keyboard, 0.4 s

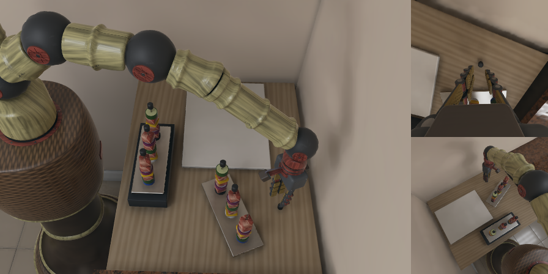R 240 1062 548, -1 100 0, 36 1 -93, 30. Base. Camera 1138, 1 81 58, 100 -1 0

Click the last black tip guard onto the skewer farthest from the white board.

> d7 f11 s2
